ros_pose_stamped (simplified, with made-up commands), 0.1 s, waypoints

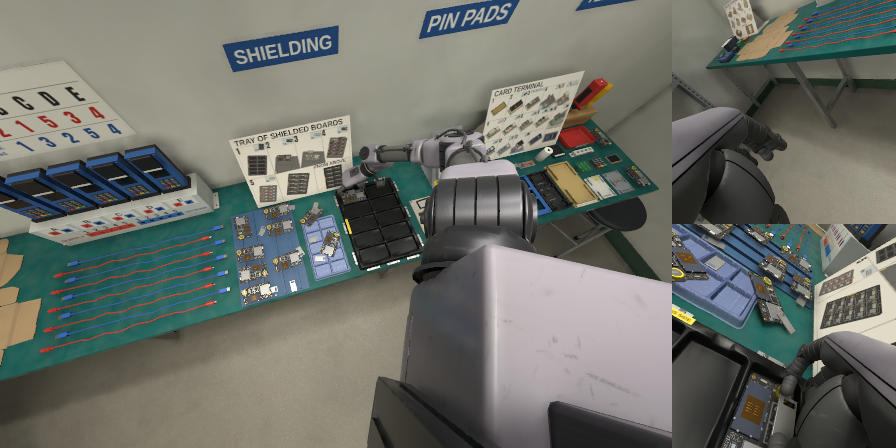R 245 -597 17, -1 2 -100, 94 34 0, 20, tips 15 22 109, 23 70 110, 5 45 64, -12 42 57, -28 39 52. L 299 359 194, 0 0 -100, -100 0 0, 96, tips 15 12 123, 26 -105 124, 5 -106 125, -16 -106 122, -40 -102 103. Base. Head -76 66. Camera 174 -58 900, 10 -40 -91, -97 -24 0
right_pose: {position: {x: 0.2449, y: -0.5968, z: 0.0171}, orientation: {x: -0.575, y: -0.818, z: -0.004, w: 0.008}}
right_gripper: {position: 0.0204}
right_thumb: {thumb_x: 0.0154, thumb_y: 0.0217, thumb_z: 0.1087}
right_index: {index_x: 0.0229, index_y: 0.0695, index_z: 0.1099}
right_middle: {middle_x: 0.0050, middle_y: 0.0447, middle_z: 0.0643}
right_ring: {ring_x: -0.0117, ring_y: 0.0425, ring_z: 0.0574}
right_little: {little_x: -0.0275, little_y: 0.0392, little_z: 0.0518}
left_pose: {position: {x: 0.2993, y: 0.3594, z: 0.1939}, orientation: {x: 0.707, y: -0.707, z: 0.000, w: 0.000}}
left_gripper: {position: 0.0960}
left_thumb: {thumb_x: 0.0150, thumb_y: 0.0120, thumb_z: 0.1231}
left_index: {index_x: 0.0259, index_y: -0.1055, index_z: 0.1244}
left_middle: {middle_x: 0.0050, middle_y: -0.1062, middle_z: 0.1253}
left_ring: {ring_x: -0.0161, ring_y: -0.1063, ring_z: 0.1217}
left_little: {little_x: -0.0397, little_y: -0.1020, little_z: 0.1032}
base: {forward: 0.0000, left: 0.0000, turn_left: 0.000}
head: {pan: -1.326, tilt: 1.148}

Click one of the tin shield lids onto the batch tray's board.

right_pose: {position: {x: 0.2444, y: -0.5949, z: 0.0071}, orientation: {x: -0.581, y: -0.814, z: -0.003, w: 0.009}}
right_gripper: {position: 0.0050}
right_thumb: {thumb_x: 0.0163, thumb_y: 0.0268, thumb_z: 0.1075}
right_index: {index_x: 0.0230, index_y: 0.0649, index_z: 0.1083}
right_middle: {middle_x: 0.0050, middle_y: 0.0448, middle_z: 0.0643}
right_ring: {ring_x: -0.0116, ring_y: 0.0426, ring_z: 0.0575}
right_little: {little_x: -0.0271, little_y: 0.0384, little_z: 0.0526}
left_pose: {position: {x: 0.2991, y: 0.3596, z: 0.1937}, orientation: {x: 0.707, y: -0.707, z: 0.000, w: 0.000}}
base: {forward: 0.0000, left: -0.0002, turn_left: 0.000}
head: {pan: -1.312, tilt: 1.148}
